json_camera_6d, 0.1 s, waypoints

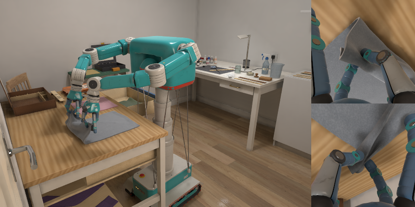R -472 47 1317, -22 96 18, -75 -5 -66, 6, tips 0 -8 121, 75 0 122, 0 12 121, -76 0 122. L -334 110 1151, -22 96 19, -76 -5 -64, 1, tips 0 4 123, 83 0 119, 0 -11 122, -75 0 122. Base. Camera 1383, -2 -94 -35
{"right": {"position": [-0.472, 0.047, 1.317], "rotation": [0.624, 0.276, -0.731, -0.750, -0.051, -0.660], "gripper": 0.006, "thumb": [0.000, -0.008, 0.121], "index": [0.075, 0.000, 0.122], "middle": [0.000, 0.012, 0.121], "ring": [-0.076, 0.000, 0.122]}, "left": {"position": [-0.334, 0.110, 1.151], "rotation": [0.606, 0.288, -0.742, -0.764, -0.050, -0.643], "gripper": 0.001, "thumb": [0.000, 0.004, 0.123], "index": [0.083, 0.000, 0.119], "middle": [0.000, -0.011, 0.122], "ring": [-0.075, 0.000, 0.122]}, "base": [0.000, 0.000, 0.000]}

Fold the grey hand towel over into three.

{"right": {"position": [-0.455, 0.080, 1.340], "rotation": [0.622, 0.274, -0.734, -0.765, 0.011, -0.644], "gripper": 0.000, "thumb": [0.000, 0.003, 0.114], "index": [0.076, 0.000, 0.121], "middle": [0.000, -0.004, 0.112], "ring": [-0.076, 0.000, 0.122]}, "left": {"position": [-0.319, 0.142, 1.173], "rotation": [0.606, 0.286, -0.742, -0.777, 0.016, -0.629], "gripper": 0.000, "thumb": [0.000, -0.011, 0.113], "index": [0.085, 0.000, 0.117], "middle": [0.000, 0.009, 0.110], "ring": [-0.076, 0.000, 0.122]}, "base": [0.000, 0.000, 0.000]}
